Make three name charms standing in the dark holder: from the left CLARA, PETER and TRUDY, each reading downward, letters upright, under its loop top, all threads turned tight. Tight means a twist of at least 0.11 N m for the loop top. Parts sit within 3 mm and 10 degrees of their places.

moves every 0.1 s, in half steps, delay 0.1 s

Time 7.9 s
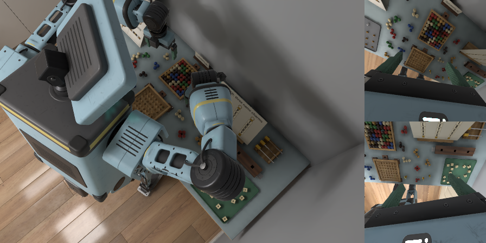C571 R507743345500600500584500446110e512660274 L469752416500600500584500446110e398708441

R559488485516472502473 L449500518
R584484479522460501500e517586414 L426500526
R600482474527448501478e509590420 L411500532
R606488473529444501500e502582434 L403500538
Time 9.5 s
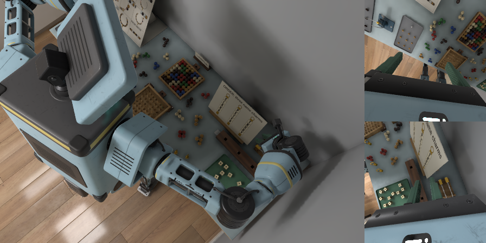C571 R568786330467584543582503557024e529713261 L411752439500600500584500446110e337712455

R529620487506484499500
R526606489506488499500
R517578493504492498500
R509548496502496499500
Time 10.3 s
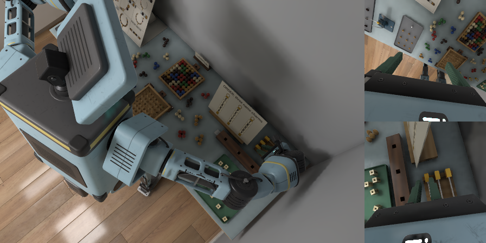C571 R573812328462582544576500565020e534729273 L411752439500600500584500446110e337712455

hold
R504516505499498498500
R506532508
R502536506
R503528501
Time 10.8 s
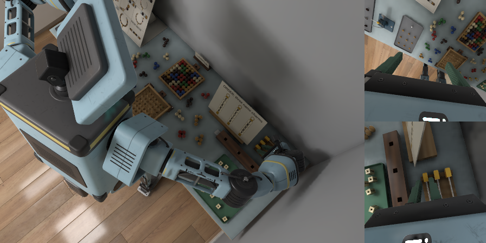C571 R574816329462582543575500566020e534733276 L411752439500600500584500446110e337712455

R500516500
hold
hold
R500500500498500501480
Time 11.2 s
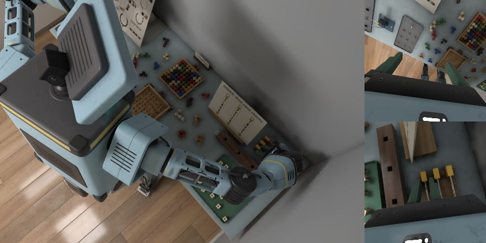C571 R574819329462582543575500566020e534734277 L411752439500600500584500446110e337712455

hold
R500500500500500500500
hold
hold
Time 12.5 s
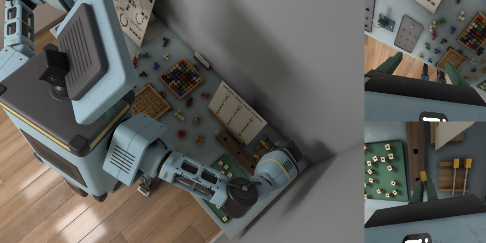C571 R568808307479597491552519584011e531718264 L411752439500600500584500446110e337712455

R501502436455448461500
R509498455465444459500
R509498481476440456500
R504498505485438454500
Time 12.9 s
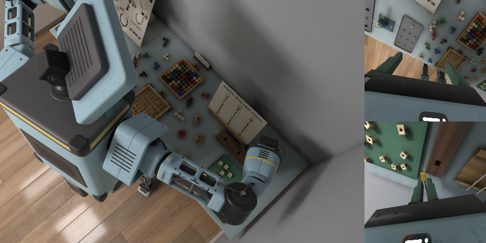C571 R569808297515592465527531591011e529713260 L411752439500600500584500446110e337712455

R493496534496434456500e492488486
R482496558507432460500e491492484
R464496579517434464500
R445504589524436470500
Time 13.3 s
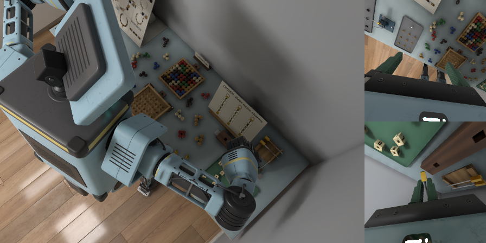C571 R566807306557580483489528596011e527712258 L411752439500600500584500446110e337712454

R431494598531440476500
R416498593532444484500
R413500590534448487500
R417502584533454490500
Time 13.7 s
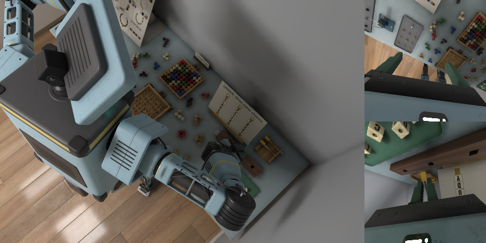C571 R547806330567566534448508585011e528715259 L411752439500600500584500446110e337712454

R439510559523466492500
R465518535513480494500
R485514515507490497500
hold
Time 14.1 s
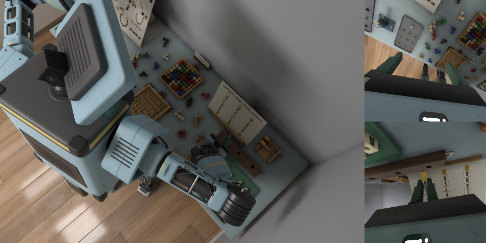C571 R538808339562558553435501576011e529721262 L411752439500600500584500446110e337712454

hold
hold
hold
hold
R500508511501500502500
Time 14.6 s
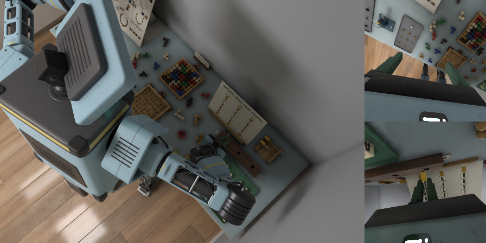C571 R538808339562557554434500575011e529721262 L411752439500600500584500446110e337712454

R500514520503500503500
R500516515
R500516504
R501522502
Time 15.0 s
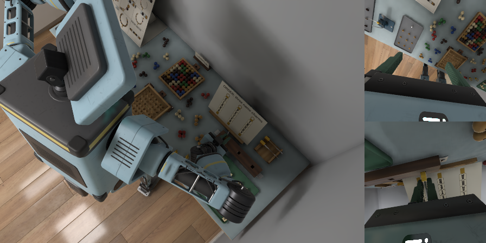C571 R538812342561557555434498575011e530725264 L411752439500600500584500446110e337712454

R501522502
R503512501
hold
hold
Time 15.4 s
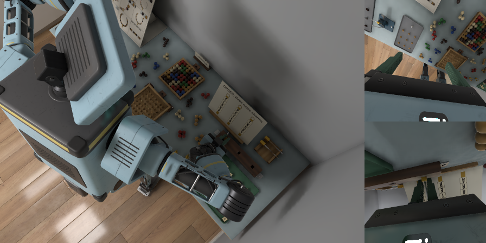C571 R537814342562556555434498575011e530727264 L411752439500600500584500446110e337712454

hold
R503508501498500501511
hold
hold
hold
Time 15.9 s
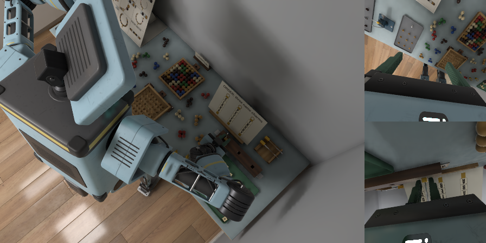C571 R537814342561557555434499575022e530727265 L411752439500600500584500446110e337712454

hold
hold
hold
hold
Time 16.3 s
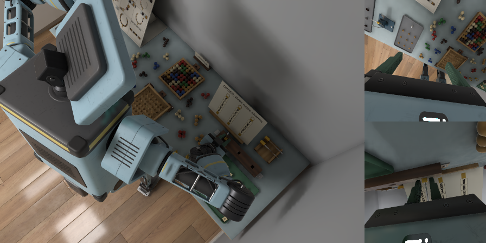C571 R537814342561557555434499575022e530727265 L411752439500600500584500446110e337712454

R485486485
R472470466499502503500
R488464438490508513500
R515466415480514524500
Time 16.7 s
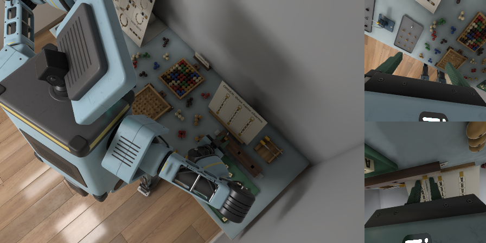C571 R534810337561559553435498576022e529719261 L411752439500600500584500446110e337712454

R541478419476518535500
R559490431476522539500
R561494450482524538500e487422506
R550496474490526537500e504440529
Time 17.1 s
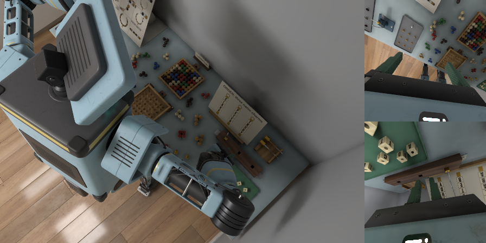C571 R544807319548581533448497585022e524698256 L411752439500600500584500446110e337712454

R539500494495528535500e513460540
R536500502499528533500e517468543
R529504502500526530500e518474547
R523500507501522522500
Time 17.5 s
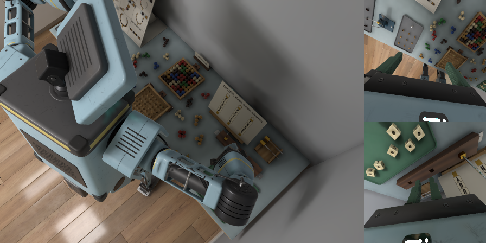C571 R552807317530593522468488594022e527690265 L411752439500600501584500446110e337712454

R515504509501518517500
R515502509503516516500
R514502507503516516500
R514502507501516517500
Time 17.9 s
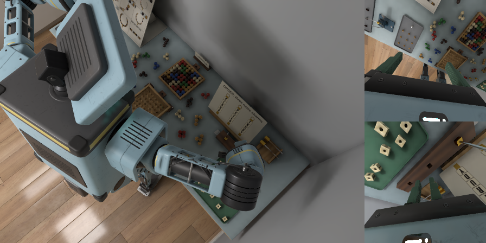C571 R556808319520596520483483597022e530687275 L411752439500600500584500446110e337712454

R517502510502516514500e512490547
R520502511502518514500e503524481
R523502512504528524500e497558434
R525504517505534533500e500580435
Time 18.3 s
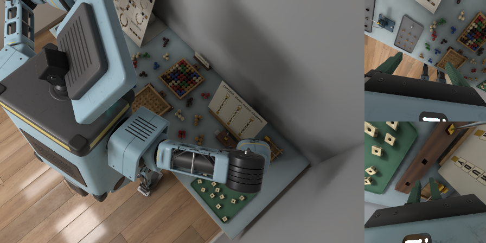C571 R560808321511598519500481598022e531691274 L411752439500600500584500446110e337712455

R526506524506538539497
R529506527506540539497
R532506528506540539500
R535504524506540539500
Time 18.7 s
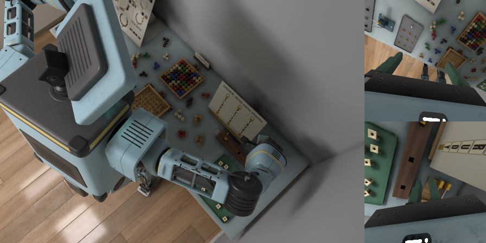C571 R567809326488596524533481592019e532713266 L411752439500600500584500446110e337712454

R535504520506542539500
R533506521506542539500
R533508527506540539500e497608563
R528514525504534533500e500580570
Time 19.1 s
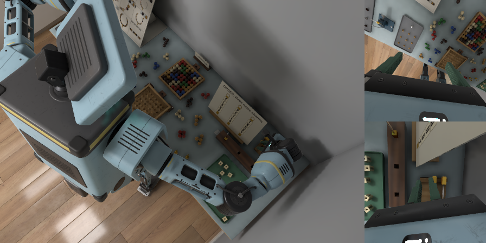C571 R575809332470588537564490576019e530743272 L411752438500600501584500446110e337712455

R519518518501526523500
R512508508501514513500
hold
hold
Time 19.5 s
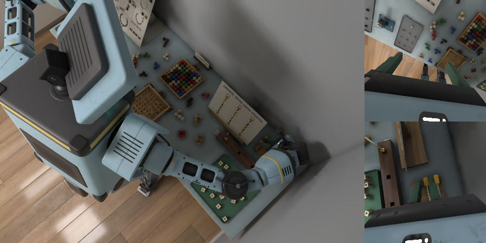C571 R579811335462581544576500565019e531749281 L411752439500600500584500446110e337712455

hold
hold
R505516496
R507532491
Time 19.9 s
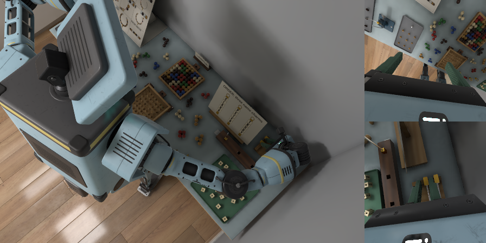C571 R579813335462582543575500566019e531750281 L411752439500600500584500446110e337712455

R506536493
R503530497
R499518498
R500506500497498499500
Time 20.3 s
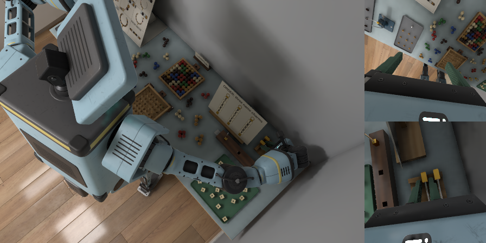C571 R580819334462582543575500566019e530752285 L411752439500600500584500446110e337712455

hold
R500500500500500500481
hold
hold
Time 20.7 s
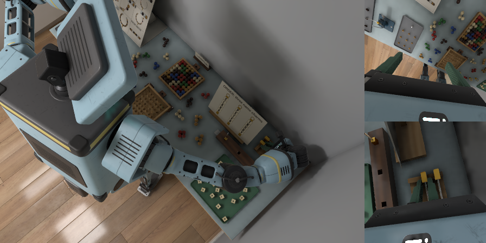C571 R580819334462582543575500566011e531752286 L411752439500600500584500446110e337712455

hold
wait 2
R501472502
R504444498496500495500
R520438476478492479500
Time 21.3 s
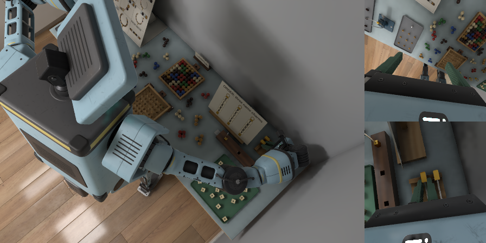C571 R580813334464583541575500566011e531749282 L411752439500600500584500446110e337712455

R535450456457486462500
R547474443444482452500
R550496439442480447500
R554500444444476441500
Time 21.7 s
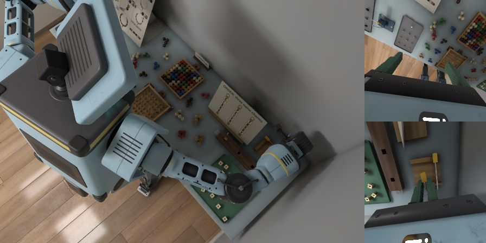C571 R589807322493600502567503575011e532738275 L411752439500600500584500446110e337712455

R553496451448472440500
R552488460453466437500
R548480470459460437500
R536476487467452438500
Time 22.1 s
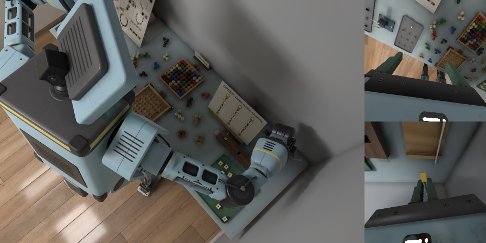C571 R601805313542586472548505588011e532733270 L411752439500600500584500446110e337712455

R518476501473442442500
R490480517481434452500
R459486531488428462500
R422496541495426474500
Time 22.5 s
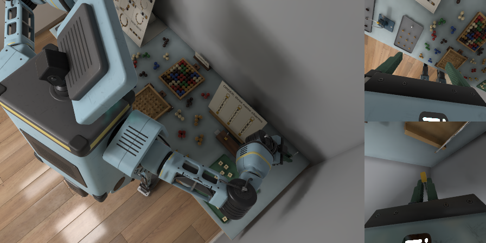C571 R598801315580559491504508600011e531719265 L411752439500600500584500446110e337712455

R391506541500426485500
R375512533506434498500
R371516525508442508500
R374518520507450510500
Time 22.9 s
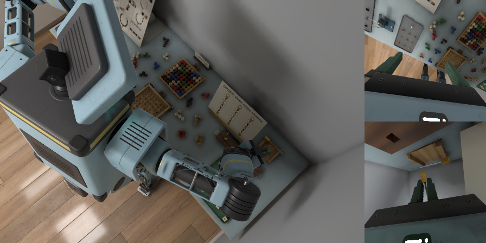C571 R572803323576555534456505590011e531706265 L411752439500600500584500446110e337712455

R383518516507456510500
R415522511506468508500
R453524507502482506500
R481516506501492502500
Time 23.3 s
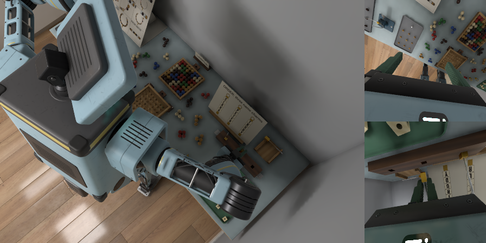C571 R552807326562558553435499576011e531706265 L411752439500600500584500446110e337712455

R496506502
hold
hold
hold
R502510499
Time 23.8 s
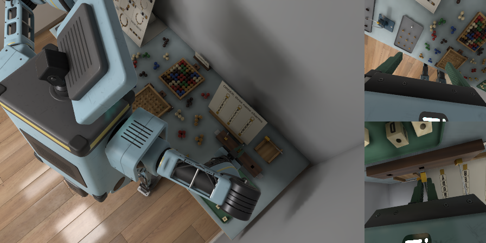C571 R552808326561558554435499576011e531707265 L411752439500600500584500446110e337712455

R501520497
R499520498
R499516498
R499518498
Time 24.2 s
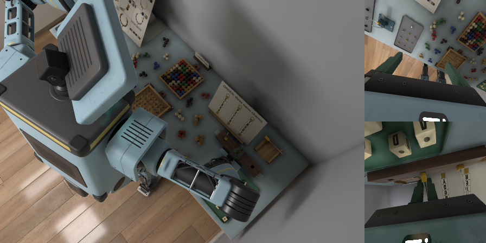C571 R552812325561557554435499576011e531711264 L411752439500600500584500446110e337712455

R500520500
R500512500
hold
hold
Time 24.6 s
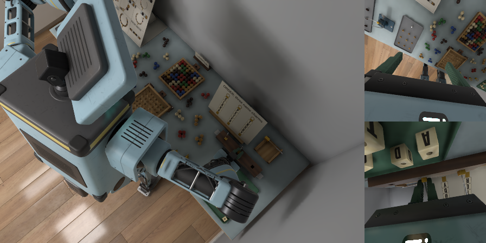C571 R552815326562557554435499576011e530714263 L411752439500600500584500446110e337712455

R502504499501500502511
hold
hold
hold
hold
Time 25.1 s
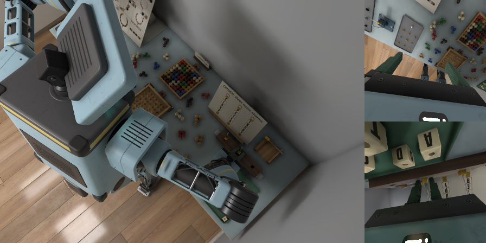C571 R552815325561557554435498576021e530714263 L411752439500600500584500446110e337712455

hold
hold
hold
R484486487
R469470470498504501500
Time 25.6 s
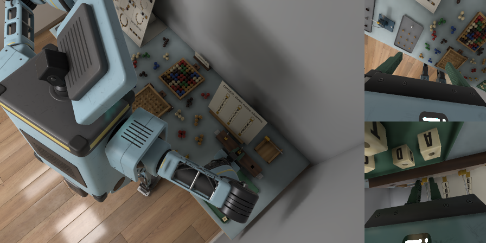C571 R551815325561557554435498576022e530712263 L411752439500600500584500446110e337712455

R480460450496526506500
R501460436494548511500
R528470438490562513500
R549482442489570514500
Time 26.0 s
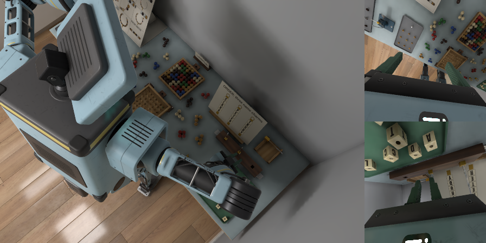C571 R549807313569563536455498590022e530701266 L411752439500600500584500446110e337712455

R567494434486574513500
R581500421481572511500
R586506417477570512500e500508496
R585508419478568514500
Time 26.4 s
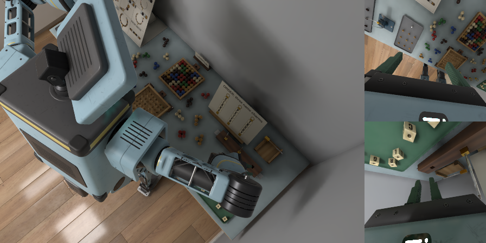C571 R564806297569572489507509599022e530699266 L411752439500600500584500446110e337712454

R568508436485564522500
R544508461494560531500
R526506489505558537500
R511508526520556546500
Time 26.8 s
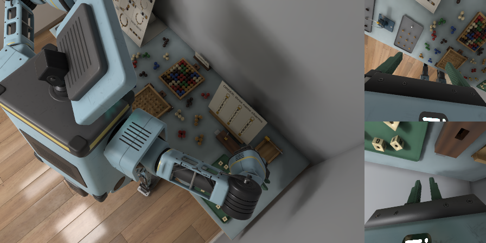C571 R577808285534582454552524582022e531706265 L411752439500600500584500446110e337712454

R504508564533552551497
R501508598546542550497
R502508619557534545500e504604524
R508506629560526537500e506594543
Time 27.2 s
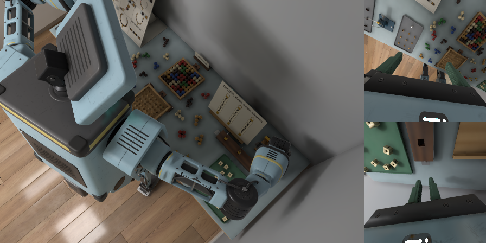C571 R578809302492597476567524571019e532727267 L411752439500600500584500446110e337712454

R517504634561520530500e507586562
R522502630560516522500e507576571
R523504614554514518500
R517512580538510512500
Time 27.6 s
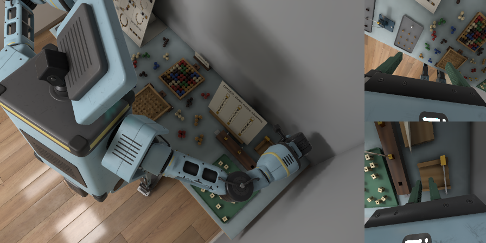C571 R583809331470593523573507568019e533744283 L411752439500600501584500446110e337712455

R511514545522506506500
R505510517
R502504504502502499500
hold
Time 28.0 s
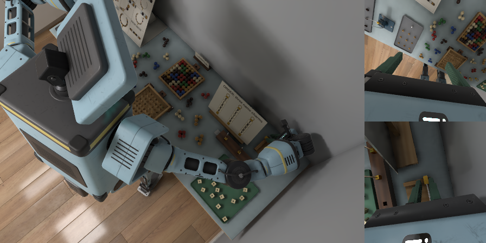C571 R585811340467587537575500566019e533747289 L411752439500600500584500446110e337712455

R501502497500500500500
hold
hold
hold
